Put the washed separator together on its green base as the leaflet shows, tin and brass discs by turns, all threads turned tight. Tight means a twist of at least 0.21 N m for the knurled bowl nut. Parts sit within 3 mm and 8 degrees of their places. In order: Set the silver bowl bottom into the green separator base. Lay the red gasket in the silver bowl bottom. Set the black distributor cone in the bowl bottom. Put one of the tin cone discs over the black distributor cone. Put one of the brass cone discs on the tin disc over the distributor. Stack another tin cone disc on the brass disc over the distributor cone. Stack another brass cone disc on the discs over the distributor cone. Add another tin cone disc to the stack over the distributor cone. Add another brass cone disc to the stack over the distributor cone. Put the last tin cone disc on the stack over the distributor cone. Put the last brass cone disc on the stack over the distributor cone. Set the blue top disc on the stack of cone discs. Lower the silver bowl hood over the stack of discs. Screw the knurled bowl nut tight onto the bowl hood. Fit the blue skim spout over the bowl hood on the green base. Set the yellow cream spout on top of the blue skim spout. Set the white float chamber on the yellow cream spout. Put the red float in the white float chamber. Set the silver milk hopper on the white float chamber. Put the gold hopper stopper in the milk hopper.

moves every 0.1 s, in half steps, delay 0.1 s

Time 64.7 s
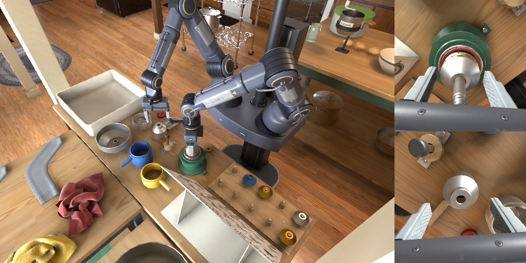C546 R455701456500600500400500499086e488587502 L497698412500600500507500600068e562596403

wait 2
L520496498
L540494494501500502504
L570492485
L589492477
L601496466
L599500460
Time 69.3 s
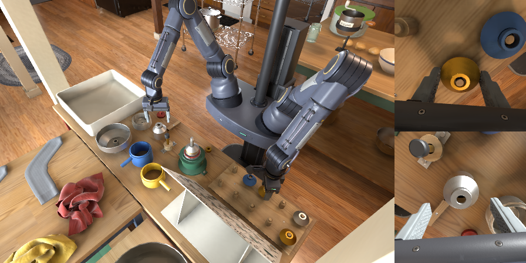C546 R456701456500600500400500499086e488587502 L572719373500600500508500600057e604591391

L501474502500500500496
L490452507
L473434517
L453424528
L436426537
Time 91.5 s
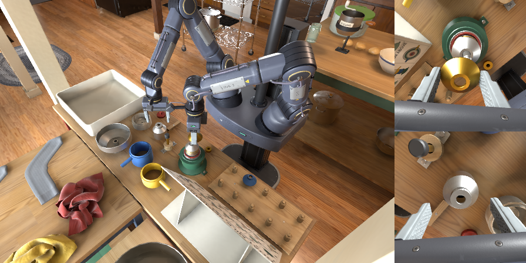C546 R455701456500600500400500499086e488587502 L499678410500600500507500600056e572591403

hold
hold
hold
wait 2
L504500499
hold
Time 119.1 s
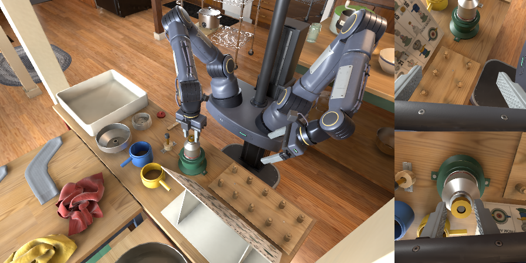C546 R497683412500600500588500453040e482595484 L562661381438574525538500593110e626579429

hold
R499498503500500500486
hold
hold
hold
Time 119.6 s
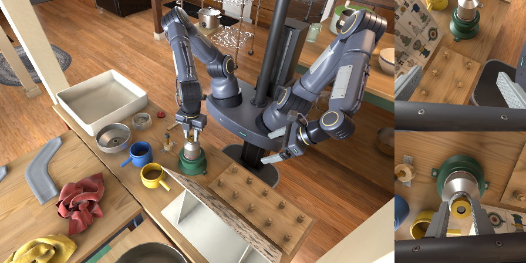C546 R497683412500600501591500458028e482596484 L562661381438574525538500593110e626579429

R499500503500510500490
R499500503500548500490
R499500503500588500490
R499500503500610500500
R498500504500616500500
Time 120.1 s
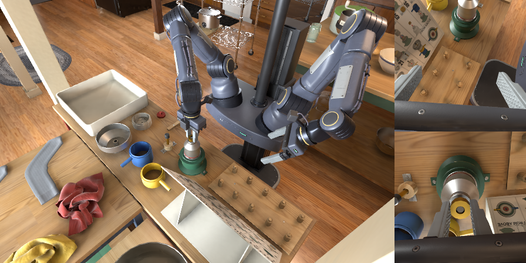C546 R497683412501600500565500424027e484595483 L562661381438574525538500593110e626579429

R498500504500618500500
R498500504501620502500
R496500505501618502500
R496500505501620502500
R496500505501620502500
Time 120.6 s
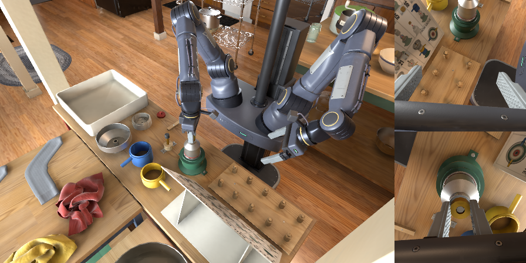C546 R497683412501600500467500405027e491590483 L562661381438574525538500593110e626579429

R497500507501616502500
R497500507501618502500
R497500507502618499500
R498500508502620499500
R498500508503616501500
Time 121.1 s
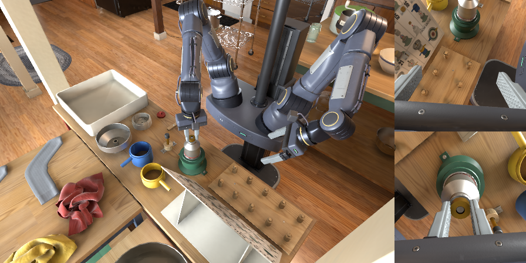C546 R497683412500600499402500481027e499587481 L562661381438574525538500593110e626579429

R498500508502616499500
R501500509502618499500
R501500509502618499500e541492489
R501500509502620499500
R503500508502616499500
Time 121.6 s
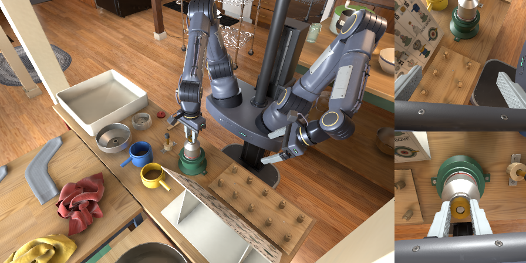C546 R497683412500600499434500575027e507585479 L562661381438574525538500593110e626579429

R503500508502616499500
R503500508502620499500
R503500505502618499500
R503500505502618499500
R503500505500610500500
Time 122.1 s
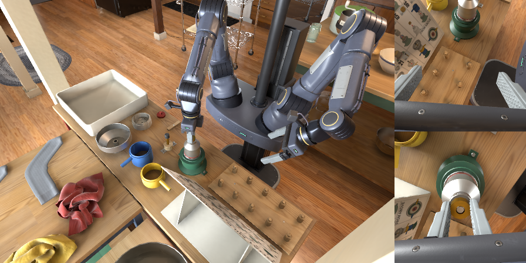C546 R497683412499600500532500595027e517584476 L562661381438574525538500593110e626579429

R502500503500572500500
hold
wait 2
R502500503500500500513
hold
hold
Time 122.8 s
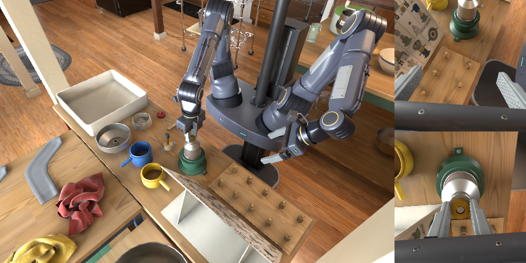C546 R497683412499600500568500573027e522584475 L562661381438574525538500593110e626579429

hold
hold
hold
R499498503499478498500
R499498503499436498500
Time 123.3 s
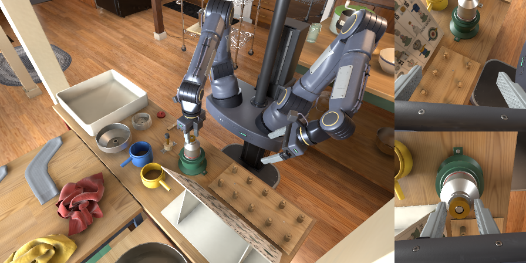C546 R497683412499600500568500574040e522584474 L562661381438574525538500593110e626579429

R499498503500402500500
R499498503500392500500
R499498503500390500500
R499498503500390500500
R501498502500390500500
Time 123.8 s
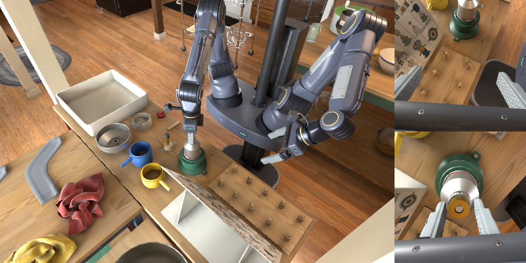C546 R497683412500600500497500600040e514584477 L562661381438574525538500593110e626579429

R501498502500392500500
R499500503500390500500
R499500503500390500500
R499500503500392500500
R501498502500390500500
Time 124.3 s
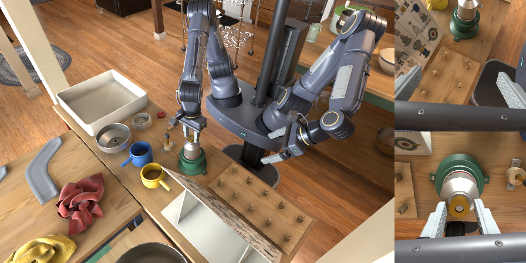C546 R497683412500600500415500552040e506585480 L562661381438574525538500593110e626579429

R501498502500390500500
R499498503499392498500
R499498503500392500500
R499500503500392500500
R501500502500392500500
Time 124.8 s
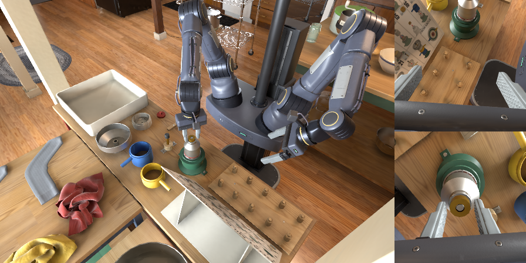C546 R497683412500600500409500458040e498587482 L562661381438574525538500593110e626579429

R499500503500390500500
R501498502500390500500
R501498502500390500500
R501500502500392500500
R501500504500392500500
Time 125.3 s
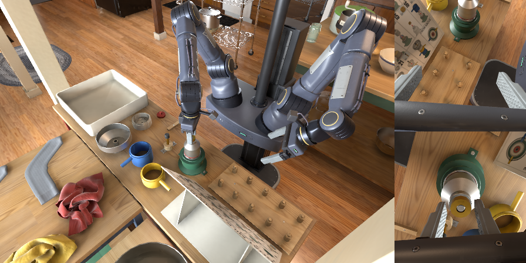C546 R497683412500600500485500401040e491591483 L562661381438574525538500593110e626579429

R499498503499390498500
R499498503499390498500
R499500503500416500500
R501500502500456500500
hold
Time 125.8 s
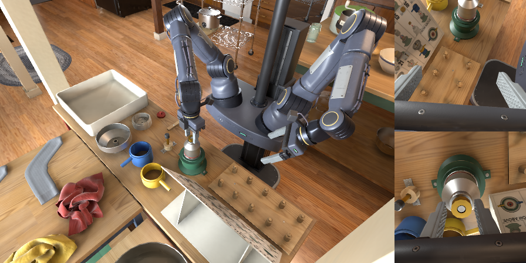C546 R497683412500600500569500428040e484595483 L562661381438574525538500593110e626579429

hold
R499498503500502500486
hold
hold
hold
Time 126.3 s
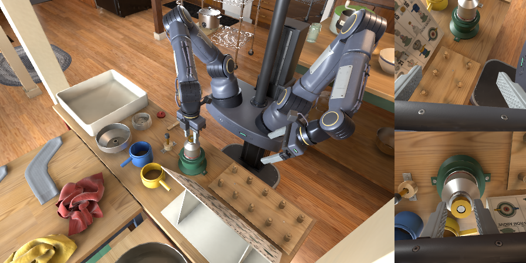C546 R497683412501600501573500432031e484595483 L562661381438574525538500593110e626579429

R499500506498500501497
hold
R501500504500524500490
R501500504502568499490
R501500504502600499490
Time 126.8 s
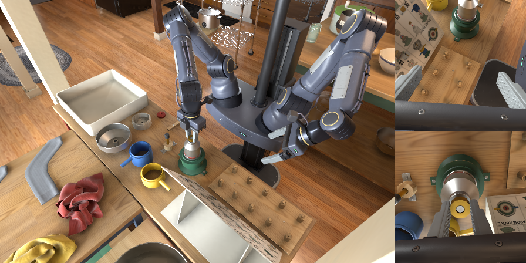C546 R497683412500600500569500428027e484594484 L562661381438574525538500593110e626579429

R499500506500612500500
R499500506500612500500
R499500506502616499500
R499500506502614499500
R499500506502616499500
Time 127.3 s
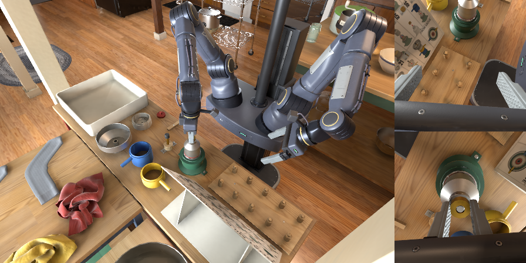C546 R497683412500600499483499401027e491591483 L562661381438574525538500593110e626579429

R499500506503616501500
R499500506503614501500
R499500506502614499500
R499500506502614499500
R499500506502616499500
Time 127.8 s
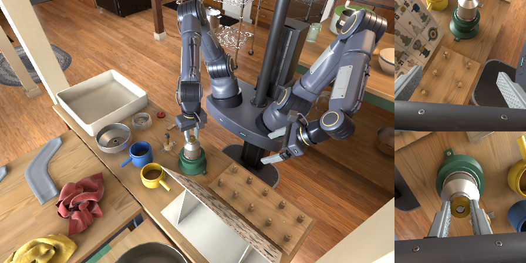C546 R497683412500600499407500462027e498587481 L562661381438574525538500593110e626579429

R499500506502614499500
R500500507502612499500
R500500507502614499500
R500500507502614499500
R500500507502614499500e540494487
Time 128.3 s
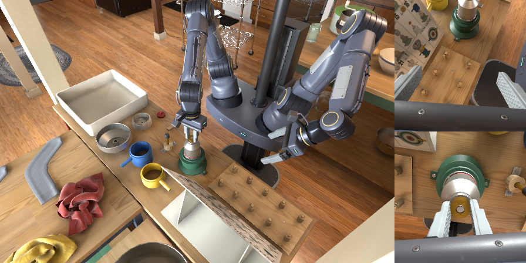C546 R497683412500600499419500559027e506585480 L562661381438574525538500593110e626579429

R502500506500616500500
R502500506500616500500
R501500504500614500500
R501500504500614500500
R501500504500614500500
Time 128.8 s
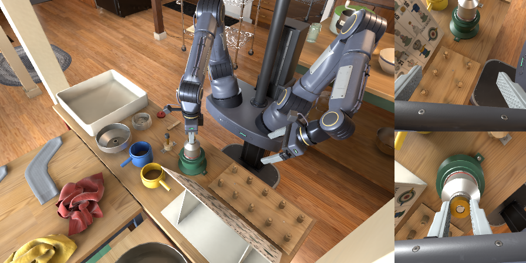C546 R497684412500600500506500600027e515584477 L562661381438574525538500593110e626579429

R501500504500614500500
R501500504500590500500
R501500504500548500500
hold
hold
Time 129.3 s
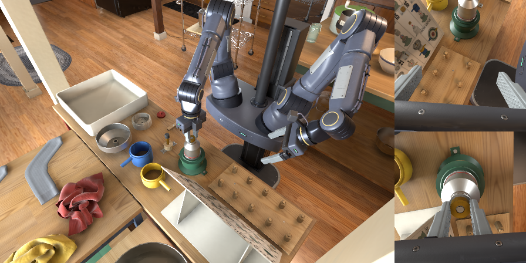C546 R497684412500600500577500564027e523584474 L562661381438574525538500593110e626579429

R501500504500502500513
hold
hold
hold
hold
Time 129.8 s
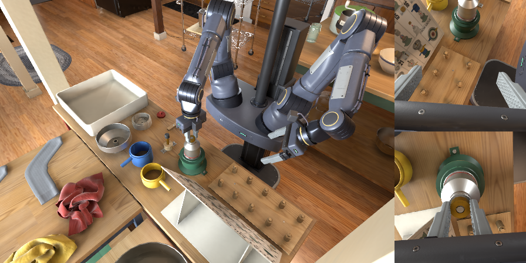C546 R497684412500600500577500563029e523584474 L562661381438574525538500593110e626579429

hold
R499498503500492500500
R499498503500456500500
R499498503500416500500
R499498503500394500500
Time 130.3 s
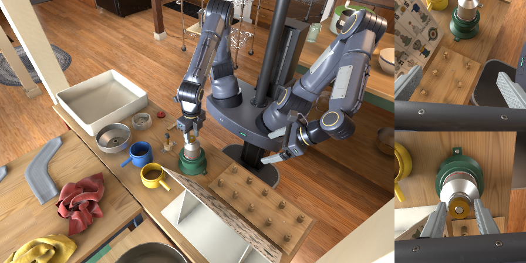C546 R497684412500600500563500578040e522584474 L562661381438574525538500593110e626579429

R501498502500392500500
R501498502500390500500
R499500503500390500500
R499500503500390500500
R499498503499390498500
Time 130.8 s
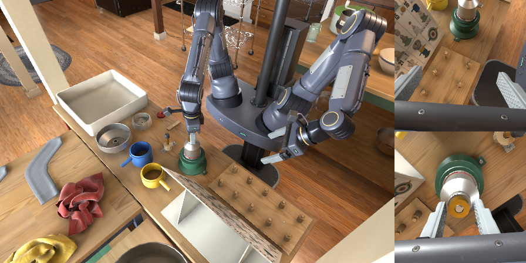C546 R497684412499600500471500596040e513584478 L562661381438574525538500593110e626579429

R501498502500392500500
R499500503500390500500
R501500502500390500500
R499498503500392500500
R499498503500390500500
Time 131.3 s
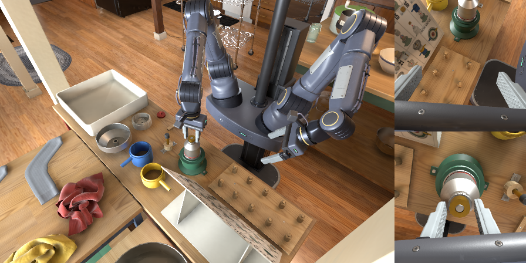C546 R497684412500600500404500528040e504586480 L562661381438574525538500593110e626579429

R499498503500392500500
R501500502500392500500
R501500502500392500500
R499498503500392500500
R499498503500392500500
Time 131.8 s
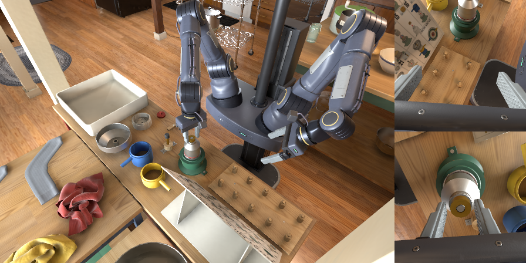C546 R497684412500600500423500437040e496588482 L562661381438574525538500593110e626579429

R501500502500390500500
R501500502500390500500
R499498503500390500500
R499498503500392500500
R501500502499390498500
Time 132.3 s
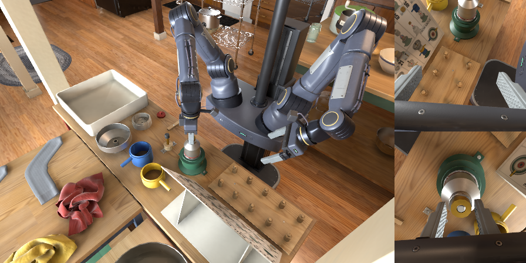C546 R497684412500600501510501401040e489591483 L562661381438574525538500593110e626579429

R501500502499400498500
R501498504500434500500
R501498504500474500500
hold
R501500502500500500486
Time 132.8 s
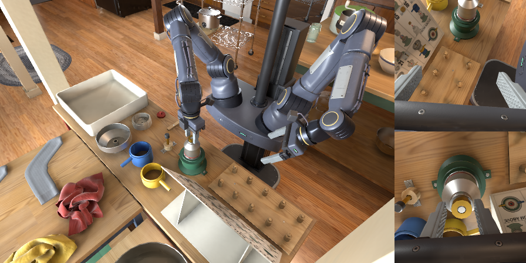C546 R497684413500600501564500423040e484594483 L562661381438574525538500593110e626579429

hold
hold
hold
R498498504500508500473
R498498504498546501500
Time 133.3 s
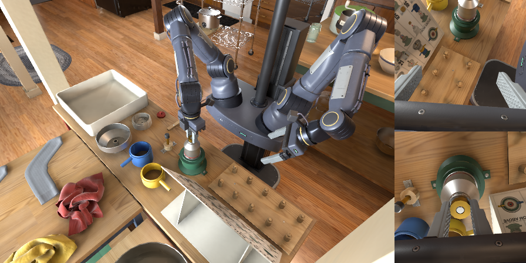C546 R497684412500600501564500423027e484595483 L562661381438574525538500593110e626579429

R498498504498588501500
R498498504500608500500
R498498504500614500500
R498498504500614500500
R498498504500616500500
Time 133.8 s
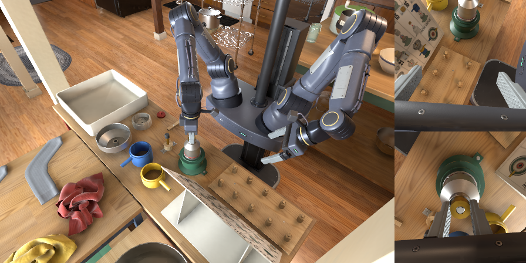C546 R497684412500600500489500401027e489591483 L562661381438574525538500593110e626579429

R499498506500614500500
R497498507500616500500
R497498507500614500500
R497498507500616500500
R499498506502616499500
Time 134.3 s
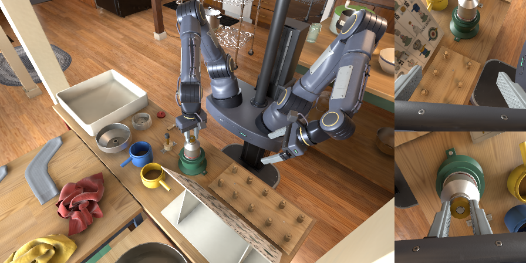C546 R497684412500600499410500456027e496588481 L562661381438574525538500593110e626579429

R500498507502616499500
R500498507502614499500
R500498507502614499500
R500498507502614499500
R500498507502614499500
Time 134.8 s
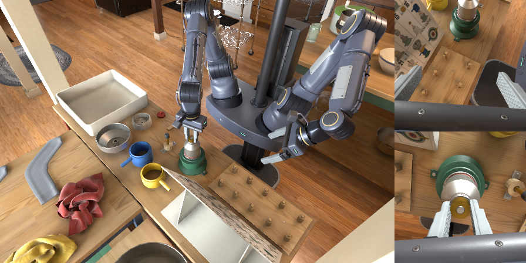C546 R497684412500600499416500554027e504586480 L562661381438574525538500593110e626579429

R500498507502614499500
R502498506500616500500
R502498506500616500500e541494486
R502498506500612500500
R502498506500594500500
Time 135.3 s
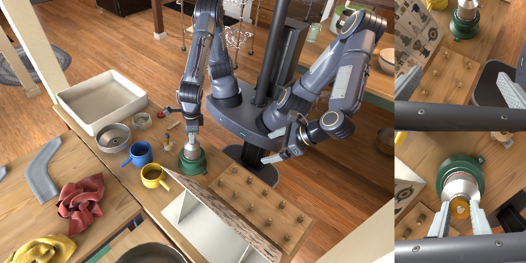C546 R497684412499600500500500600027e513584477 L562661381438574525538500593110e626579429

R502498506500570500500
R501498504500538500500
hold
hold
R501498504500506500513
hold
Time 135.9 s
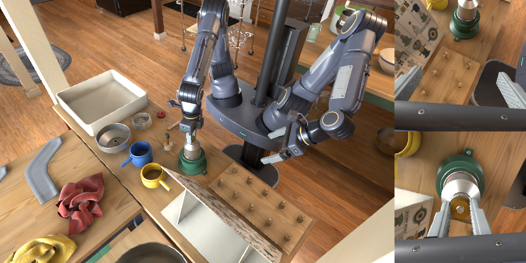C546 R497684412499600500538500592027e518584475 L562661381438574525538500593110e626579429

hold
hold
hold
hold
R498498504
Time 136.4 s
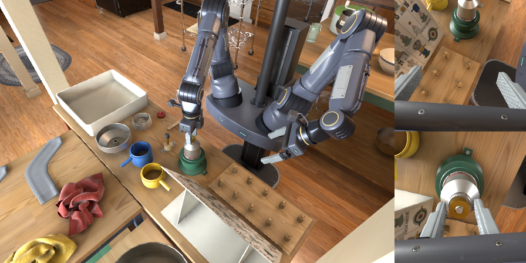C546 R497684412499600500540500592040e518584475 L562661381438574525538500593110e626579429

R484494509
R464492515499500498540
R435498518499498498540
R413506522500494500540
R399516519500482500540
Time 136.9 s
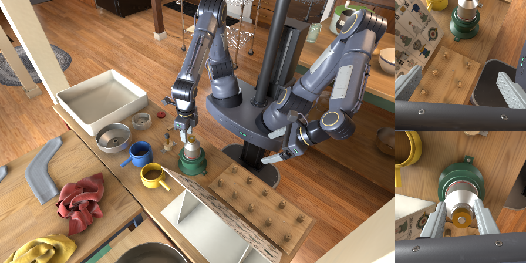C546 R490683414500600500540500592040e515584477 L562661381438574525538500593110e626579429

R401524515500472500540
R401532512500466500540
R404536508500464500540
R405538507498464501531
R407540506498462501500
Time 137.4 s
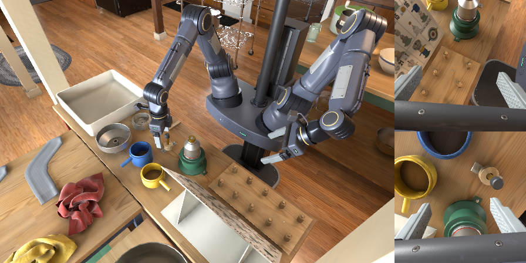C546 R464690417500600500517500598093e500590473 L562661381438574525538500593110e626579429

R406544509498462501500
R415540508500464500500
R432532508500470500500
R455520505498480501500
R478510503498490501500
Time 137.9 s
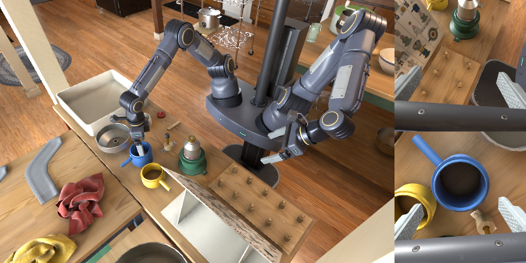C546 R442701419501600500486500599109e485601470 L562661381438574525538500593110e626579429

hold
hold
hold
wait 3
R503498501
hold
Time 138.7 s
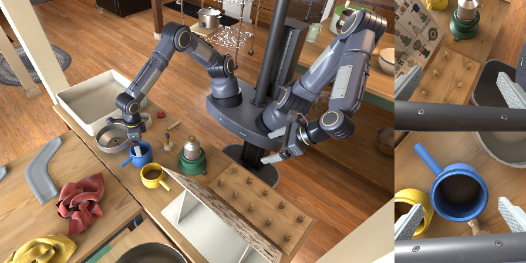C546 R439702419500600500481500598109e483603470 L562661381438574525538500593110e626579429

R501498502
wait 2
R500506500
R500514500
R500522500
R501524502
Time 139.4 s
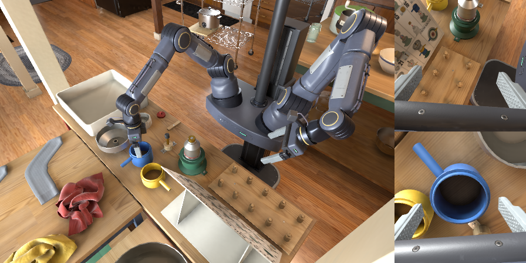C546 R439704419500600500481500598109e483604469 L562661381438574525538500593110e626579429

R501530502
R501534502
R501530502
R501520502500500500487
R501510502
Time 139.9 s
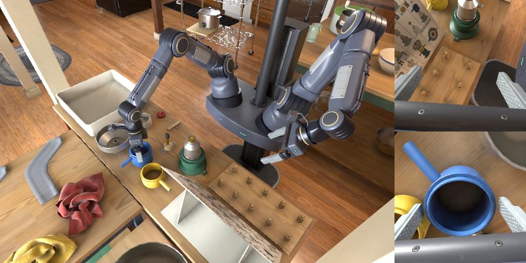C546 R439712419500600500481500598109e481607467 L562661381438574525538500593110e626579429

hold
hold
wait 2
R501496502
R501480502
R503460501
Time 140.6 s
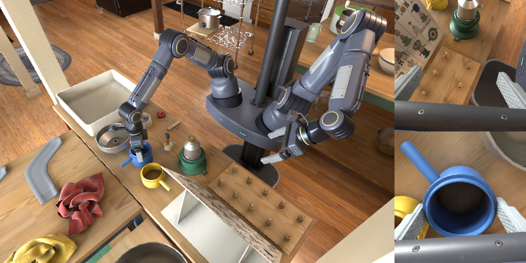C546 R439713419500600500481500598098e481608467 L562661381438574525538500593110e626579429

R512432499500498500500
R526414499500494500500
R542404498500480500500
R551406496500462500500
R560412495500446500500
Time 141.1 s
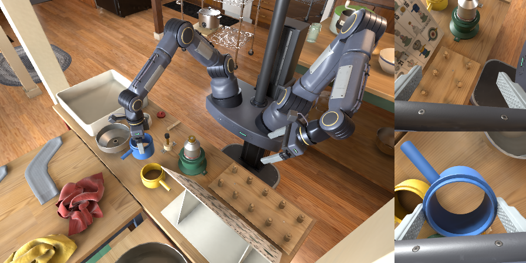C546 R444696418500600500475500597098e486599472 L562661381438574525538500593110e626579429

R566418493500434500500
R575420492500426500500
R576426494500428500500
R583432493500426500500
R588440493500428500500
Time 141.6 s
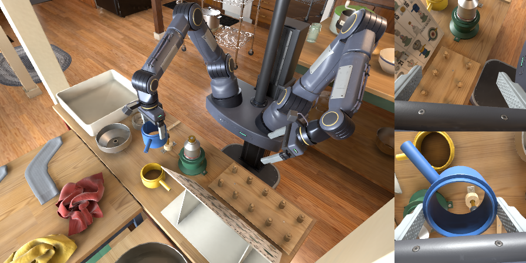C546 R461674416500600500426500567098e494589482 L562661381438574525538500593110e626579429

R594452491500428500500
R598462490500428500500
R601482491502430499500
R596500492500434500500
R573516493500450500500
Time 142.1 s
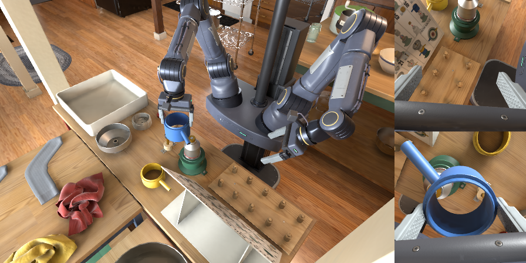C546 R486663413500600500400500508098e500584488 L562661381438574525538500593110e626579429

R547520497499468498500
R522514500
R508504502500496500500
hold
R499498503
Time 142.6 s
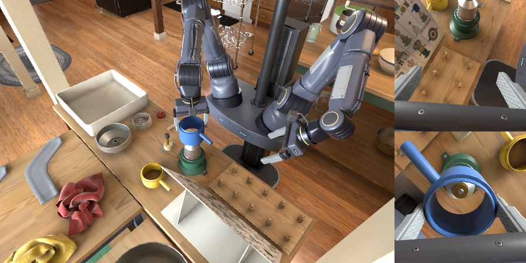C546 R497667412500600500402500481098e502584487 L562661381438574525538500593110e626579429

hold
hold
hold
R498500504
hold
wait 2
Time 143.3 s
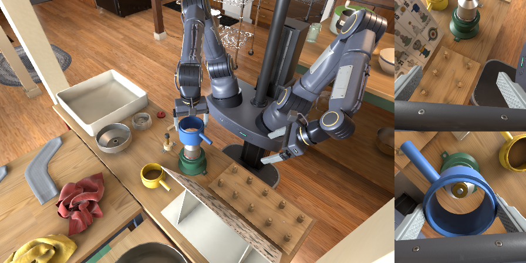C546 R497667412500600500402500481098e501584487 L562661381438574525538500593110e626579429

R501508502500510500500
R501524502500520500500
R501548504500516500500
R499568503
R499582503
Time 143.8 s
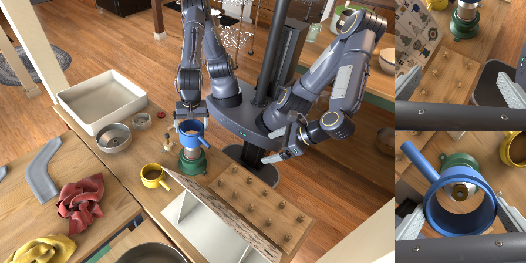C546 R497672412500600500401500490098e501584485 L562661381438574525538500593110e626579429

R501582502
R501570502
R499558503
R499542503
R499524503499500498512
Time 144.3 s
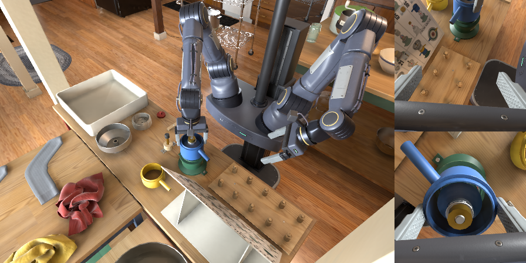C546 R497692412500600500400500490098e499589477 L562661381438574525538500593110e626579429

R501510502
hold
hold
hold
hold
